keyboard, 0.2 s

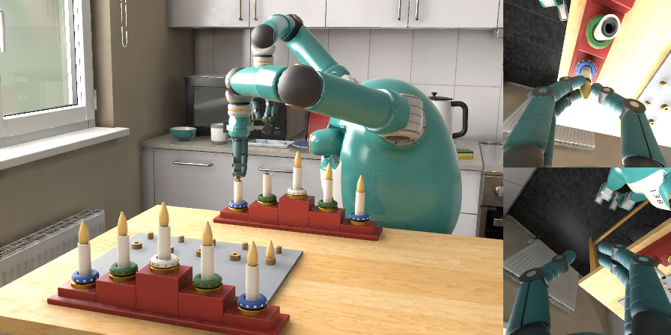R 38 218 1851, 1 100 1, 55 0 -84, 34, tips 0 -26 146, 12 24 146, -12 25 147. L -30 332 1575, -1 100 0, -6 0 -100, 8, tips 0 14 145, 12 -10 146, -12 -13 146. Base. Camera 467, 0 20 98, 100 -1 0

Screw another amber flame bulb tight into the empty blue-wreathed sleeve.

L> f2 w1 x8
